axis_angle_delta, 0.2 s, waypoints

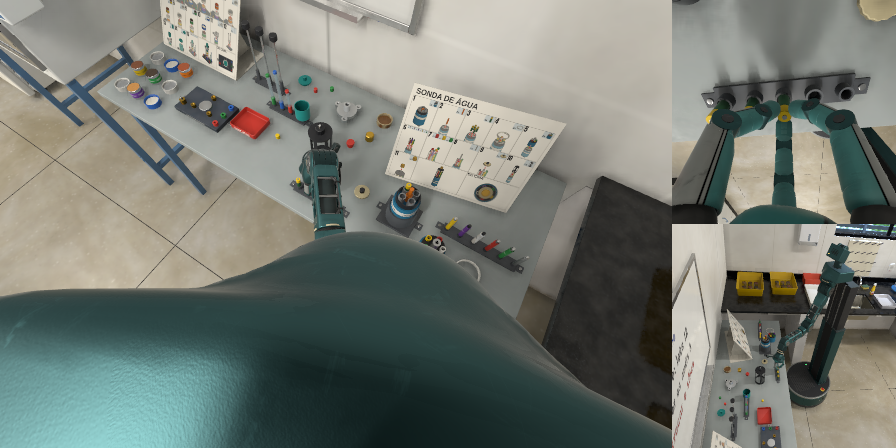R 526 187 884, 0 0 -100, -81 -59 0, 11, tips 0 -13 154, 12 7 154, -11 7 154. Base. Head 15 67. Camera 87 15 1688, 38 10 -92, 25 -97 0

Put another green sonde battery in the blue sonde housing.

position: 0.0 -0.7 2.3; rotation: 0.00 0.00 1.00 1.0; gripper: 0.0; thumb: 0.0 1.5 -1.0; index: -2.0 -1.1 -1.4; middle: 2.0 -1.2 -1.5
base: 0.0 0.0 0.0
